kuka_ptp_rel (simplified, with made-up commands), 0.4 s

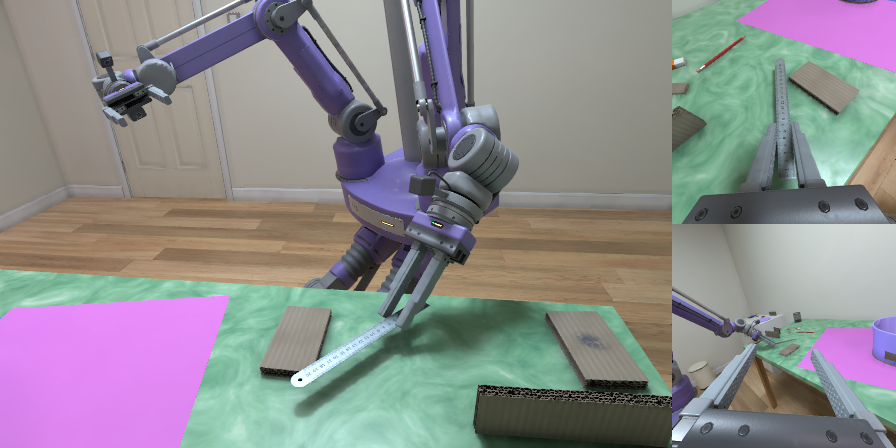R joints 12 26 100 85 104 96, 501 -57 258, -5 100 -7, 95 3 -31, 80. L joints 51 9 133 48 55 119, 355 487 39, 71 6 -70, 9 -100 0, 20. Torso joints 169. Camera 657 816 385, -50 -75 -43, -82 57 -5

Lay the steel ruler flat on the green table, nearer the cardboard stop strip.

L: PTP_REL {A1 -1.25, A2 2.13, A3 5.43, A4 -3.10, A5 -3.89, A6 5.91}
L: GRIP(0.2)
